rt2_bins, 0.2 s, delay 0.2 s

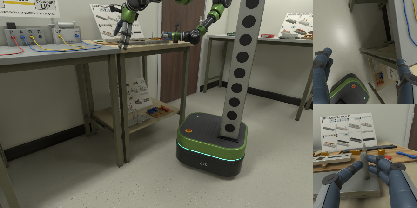R 426 -5 907, 91 -41 2, -41 -91 -1, 7, tips 0 -12 144, 12 12 147, -12 12 146. L 386 587 913, 44 6 -90, 72 -62 31, 126, tips 0 75 145, 12 -74 147, -12 -74 147. Base. Camera -163 1325 974, 40 -83 -39, -90 -44 1

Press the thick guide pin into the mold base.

0 127 128 127 128 128 128 255 128 128 128 128 128 128 128 128 128 128 128 128 128 128 128 0 128 128 128 128 128 128 128 128 128 128 128 128
